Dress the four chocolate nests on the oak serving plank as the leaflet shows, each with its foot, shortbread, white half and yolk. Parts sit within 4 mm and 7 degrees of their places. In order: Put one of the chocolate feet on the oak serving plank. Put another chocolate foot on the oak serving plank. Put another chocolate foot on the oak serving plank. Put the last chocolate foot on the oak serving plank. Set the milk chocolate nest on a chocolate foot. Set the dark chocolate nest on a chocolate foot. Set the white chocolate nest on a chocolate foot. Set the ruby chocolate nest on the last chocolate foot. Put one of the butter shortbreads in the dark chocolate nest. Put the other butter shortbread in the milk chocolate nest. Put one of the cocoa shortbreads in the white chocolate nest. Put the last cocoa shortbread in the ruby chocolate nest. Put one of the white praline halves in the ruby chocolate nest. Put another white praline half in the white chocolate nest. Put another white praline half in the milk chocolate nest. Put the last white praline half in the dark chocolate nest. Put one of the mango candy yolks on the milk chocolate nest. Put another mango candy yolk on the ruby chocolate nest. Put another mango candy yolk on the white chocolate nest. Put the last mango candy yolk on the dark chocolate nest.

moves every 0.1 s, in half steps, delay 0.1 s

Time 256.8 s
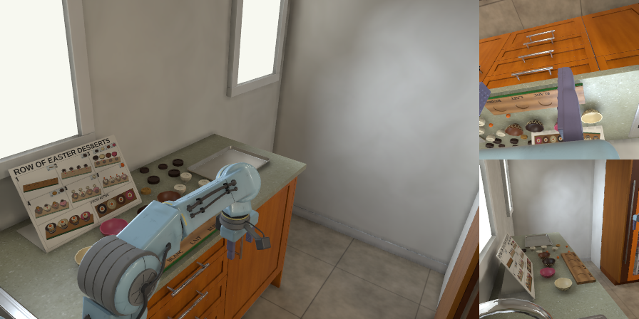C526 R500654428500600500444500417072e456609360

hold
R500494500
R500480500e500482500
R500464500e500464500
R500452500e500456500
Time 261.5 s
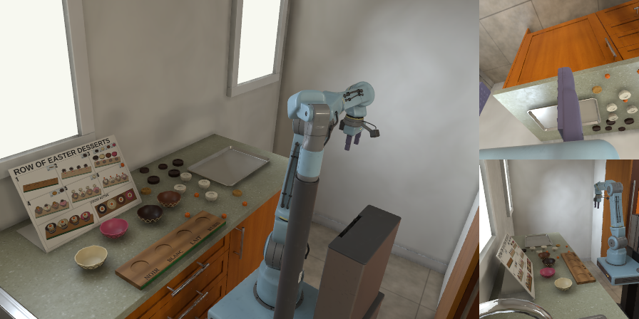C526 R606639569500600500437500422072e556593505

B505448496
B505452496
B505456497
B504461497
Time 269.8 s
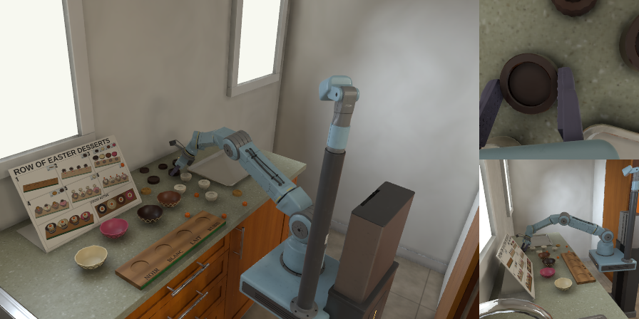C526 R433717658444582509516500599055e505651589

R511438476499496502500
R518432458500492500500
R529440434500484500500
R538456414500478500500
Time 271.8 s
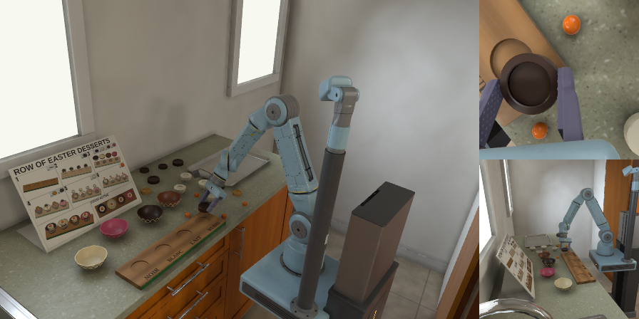C526 R473709567450582472449499586055e538602555

R506504485
hold
R500500500
hold
hold
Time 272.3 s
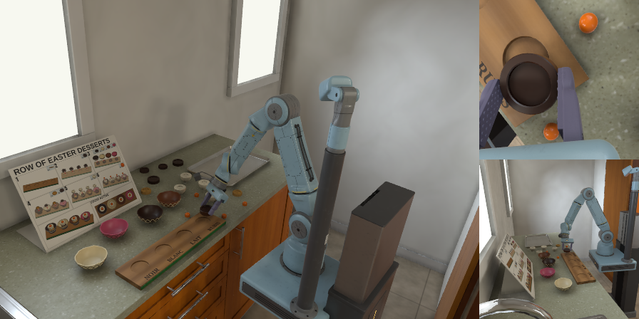C526 R474709564451582471449500586055e539601554

R497500496
R494504490
R490512476502502501500
R486520467
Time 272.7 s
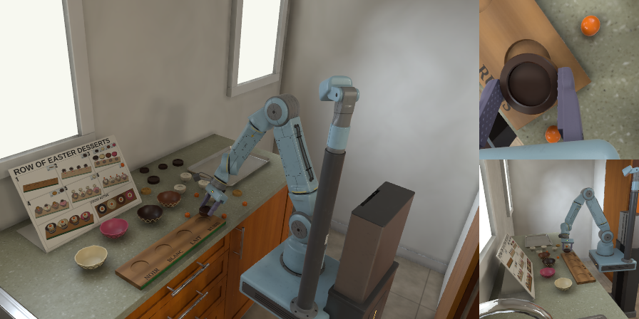C526 R473710563451582471449500586055e538601554

R489524474
R493526487
R499520497
R500512500
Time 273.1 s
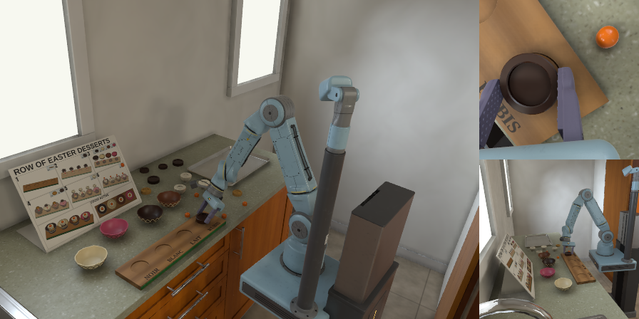C526 R471715558450582472450499586055e535603555

R501506498
R501506498
hold
hold
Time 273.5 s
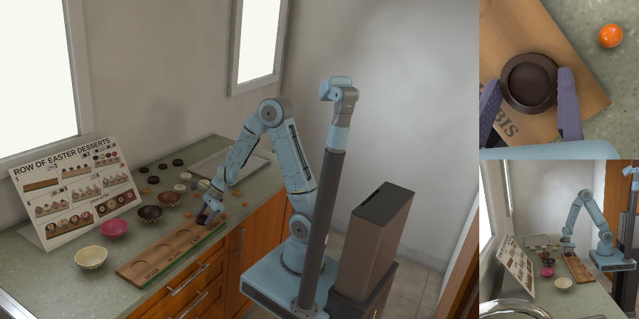C526 R471717558450582472450499586055e534604557

hold
R500500500500500500506
hold
hold
hold
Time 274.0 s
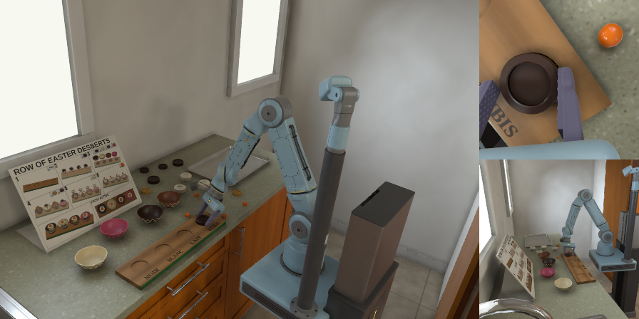C526 R471717558450582472450499586061e534604557

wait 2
R499498502
R498494504
R498484504
R496472507
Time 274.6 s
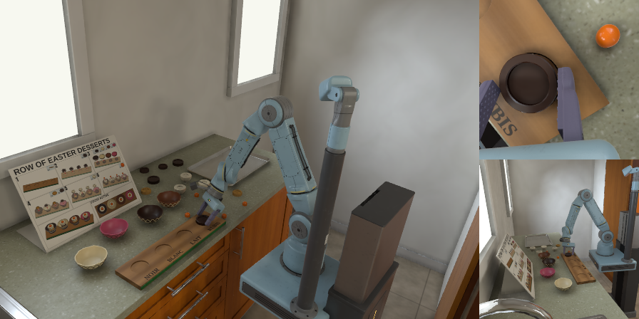C526 R471716559450582472450499586061e534604557

R494464524
R486464547499502502500
R479472573499510502500
R475480593499518502504
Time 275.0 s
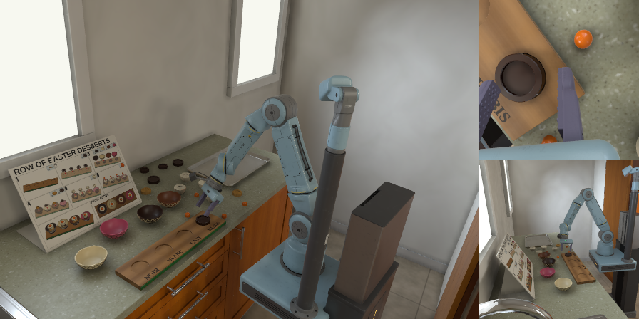C526 R469709566449582472451499587061e536602554

R471486605498526504500
R469490608500532504500
R469494608500534504500
R471496607500534504500
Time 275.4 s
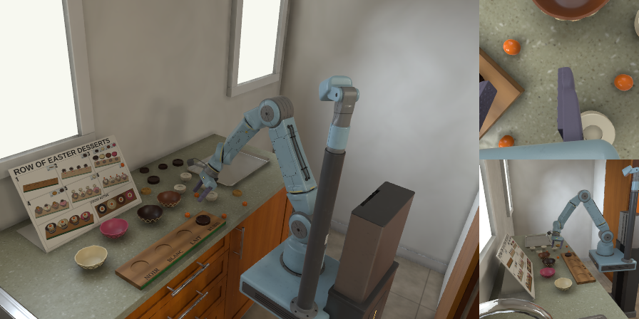C526 R463706588443580482470499595065e534605560

R471500609499534506500
R470500611499534506500
R470500611500534504500
R471498609500534504500
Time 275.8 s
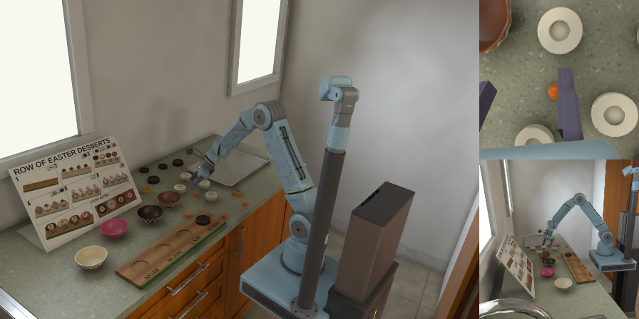C526 R456705612438578496494500600065e530611567

R471500609502534505500
R471500612502536505500
R470500611502536505500
R471500609502534505500
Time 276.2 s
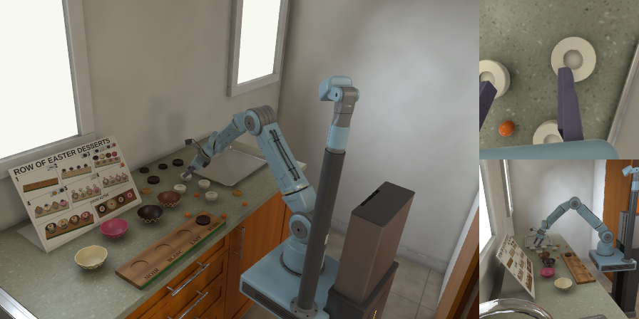C526 R450705636436576513520500598065e523619574

R471500609503534506500
R472502610504534505500
R471504607503532504500
R472506606503530504500
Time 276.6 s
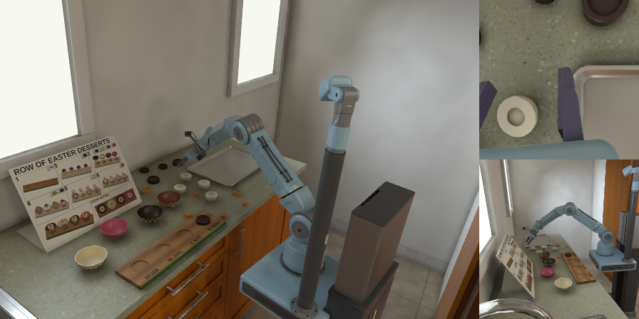C526 R445705659439574529543500590065e514631580

R476508591503522504500
R479510573503514504500
R486514547
R493514526502502501500
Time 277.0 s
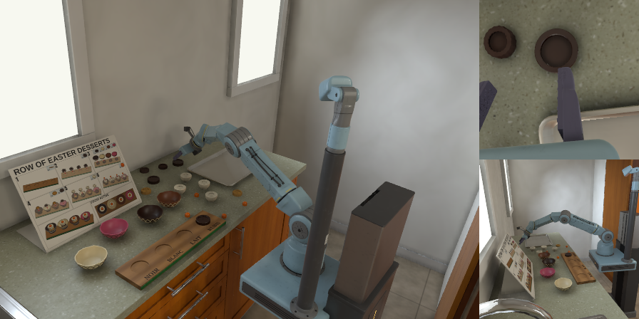C526 R440707678443572538556500583065e506648588

R496508512
R498502504
hold
hold
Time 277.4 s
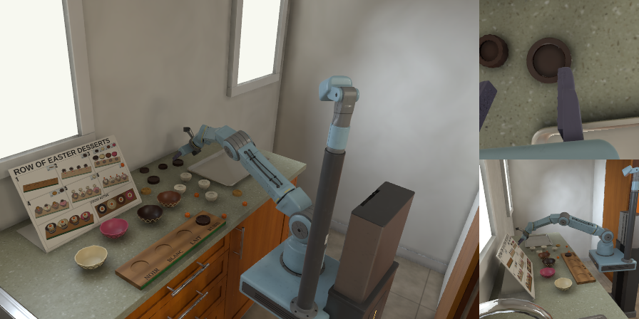C526 R439709680443572539556500583065e506653590

R496508512
R491516525502500501500
R487530532
R485538528
